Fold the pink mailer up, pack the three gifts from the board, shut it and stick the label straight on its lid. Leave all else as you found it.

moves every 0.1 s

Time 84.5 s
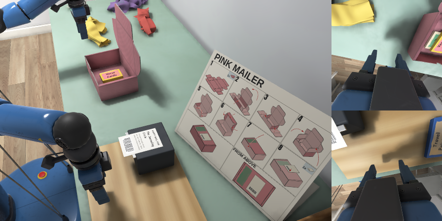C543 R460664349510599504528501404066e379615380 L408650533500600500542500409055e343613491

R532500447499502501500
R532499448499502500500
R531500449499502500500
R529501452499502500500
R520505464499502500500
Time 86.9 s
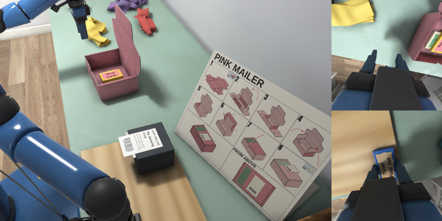C543 R479674318510599503523500403050e407605360 L408650533500600500542500409055e343613491

hold
hold
R499499500500500500492
hold
R500500500
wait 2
R500483500
R500464500
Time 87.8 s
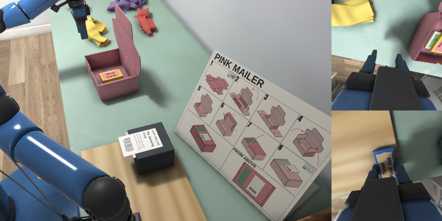C543 R479671318510599502523500403049e406606361 L408650533500600500542500409055e343613491

R500449501
R499444506
R496456526500499501500
R494476547500498501500
R493491559500497500500
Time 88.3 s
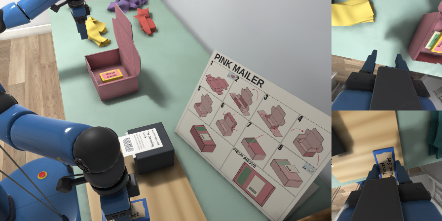C543 R477648328510599502524499403049e403608366 L408650533500600500542500409055e343613491

R492499564501497500500
R492502565501498500500
R492503564501498500500
R492503564501497500500
R492503564501497500500
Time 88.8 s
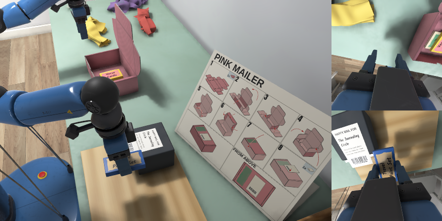C543 R472649363510599502529499404049e392613379 L408650533500600500542500409055e344613491

R492503565501497500500
R492503565
R492503565501498500500
R492503565501497500500
R492502564501497500500
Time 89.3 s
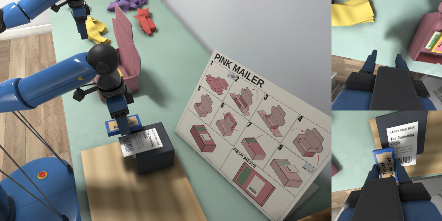C543 R468650399510599503533499406049e386614385 L408650533500600500542500409055e343613491

R492502564501498500500
R492502565501498500500
R491503565501497500500
R489503564501497500500
R487503563501498500500
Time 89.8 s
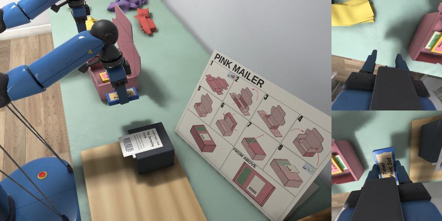C543 R462652433510599503537499407049e390613392 L408650533500600500542500409055e344613491

R484503563501498500500
R481503563501498500500
R478502562501498500500
R476502561501498500500
R476503559501498500500
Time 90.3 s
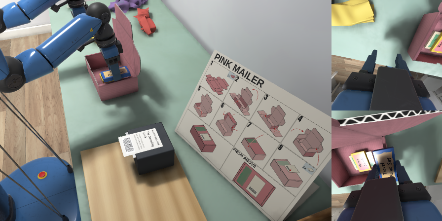C543 R451654467510599504540500408049e393610406 L408650533500600500542500409055e344613491

R476503556500498501500
R481502546
R486501533501499500500
R492500517
R497500505
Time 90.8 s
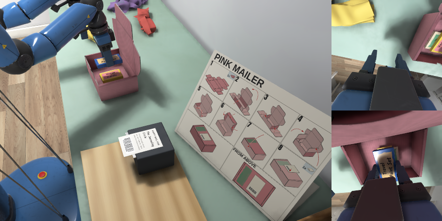C543 R442655488509599504542500409049e395605418 L408650533500600500542500409055e343613491

hold
hold
R500517500
R500533500
R500534500
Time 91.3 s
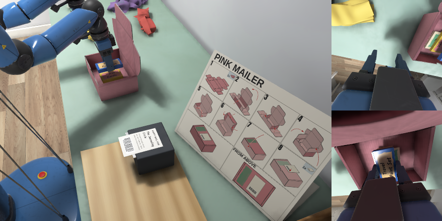C543 R442663488509600504542500409049e395605418 L408650533500600500542500409055e343613491

R500525500
R500514500
hold
hold
hold
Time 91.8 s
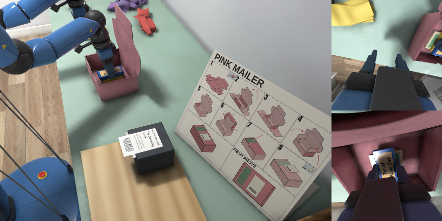C543 R442670488509599504542500409049e395605418 L408650533500600500542500409055e343613491

hold
R500500499500500500512
hold
R499499500
hold
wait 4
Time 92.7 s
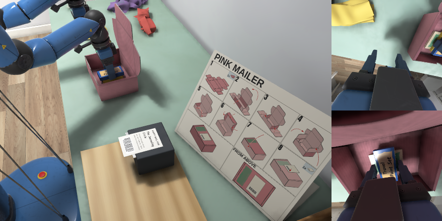C543 R442670488509599504542500409061e395605418 L408650533500600500542500409055e343613491

R500483500
R501465499501501501500
R503457493507507504500
R505457485513513508500
R506465480517518511500
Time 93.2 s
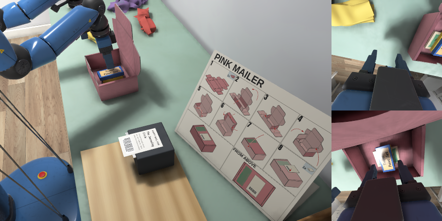C543 R443652485504599514532512406061e395607413 L408650533500600500542500409055e343613491

R508474478519521514500
R509479477519521517500
R509480477519521518500
R508478477518521519500
R509477476518520520500
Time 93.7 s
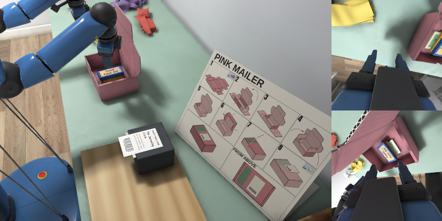C543 R448639473487586549485548413061e394611398 L408650533500600500542500409055e343613491

R511476476517519520500
R512474477517518521500
R515474481517516523500
R519474487517514525500
R521476494516511527500
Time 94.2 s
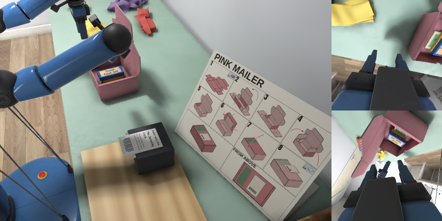C543 R456625462477557579438554443061e396612391 L408650533500600500542500409055e343613491

R521480501515507528500
R520484507514504529500
R519486511512501530500
R519488513510500530500
R518489514509500529500
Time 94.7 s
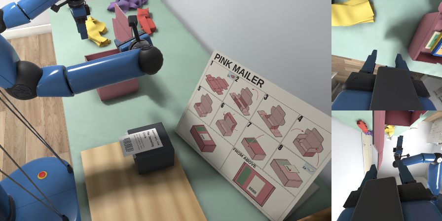C543 R467616466461518590412521458061e412605393 L408650533500600500542500409055e343613491

R514492512507499524500
R510495508505499517500
R505497504502500508500
hold
R499500500500500500500
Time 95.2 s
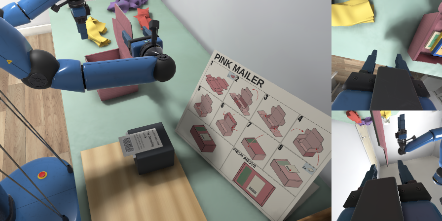C543 R472613470458500591409500458061e421600396 L408650533500600500542500409055e343613491

R499500499
R499500501500500500469
R496500508
R492500515
R491500518
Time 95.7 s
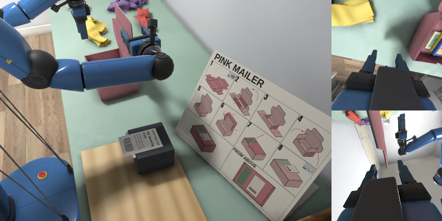C543 R470614473458500591409499458061e419601397 L408650533500600500542500409055e343613491

R493499516
R496499509
hold
hold
hold
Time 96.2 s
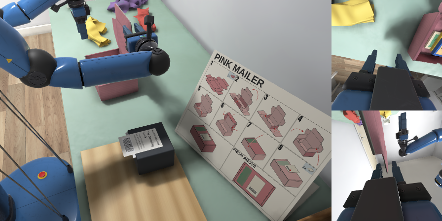C543 R468614477458500591409499458030e418601398 L408650533500600500542500409055e343613491

hold
hold
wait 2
R500500500500500500470
hold
R500499500
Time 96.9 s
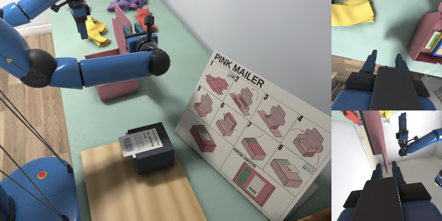C543 R468614477458500591409499458030e418601398 L408650533500600500542500409055e343613491

hold
hold
hold
hold
hold
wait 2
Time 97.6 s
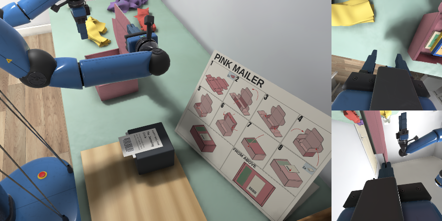C543 R468613477458500591409499458002e418601398 L408650533500600500542500409055e343613491

R495500498502500496500
R487501494506500488500
R480502491509500481500
R477504489511499475500
R479505490513499471500
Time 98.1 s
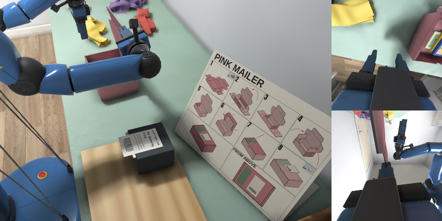C543 R461614474458500591413528460002e410606395 L408650533500600500542500409055e343613491

R482507492515499468500
R486508493516499466500
R490509495516499466500
R493510497515500467500
R495510498514500468500
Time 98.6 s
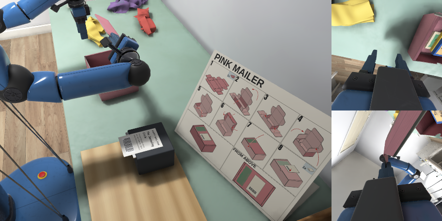C543 R454619470458499591448582477002e403609393 L408650533500600500542500409055e343613491

R498511499514500468500
R500512500514500468500
R500512500514500468500
R501513500514500467500
R502513501514500467500
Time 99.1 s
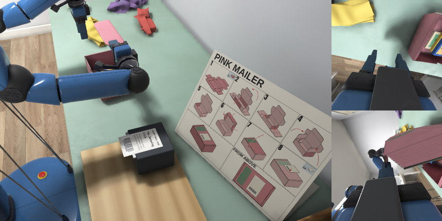C543 R453625470458499591506600504002e404609393 L408650533500600500542500409055e343613491

R503513501513500468500
R504512502513500470500
R505511502512500471500
R505509502510501475500
R505507502508501479500
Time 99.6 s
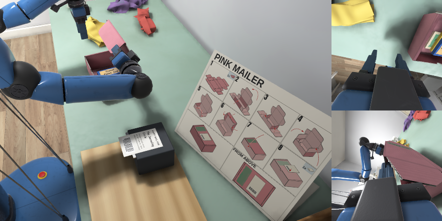C543 R455630471457499590556578527002e407607394 L408650533500600500542500409055e343613491

R504505502506500485500
R502503501503500493500
R501502500500500497500
hold
hold
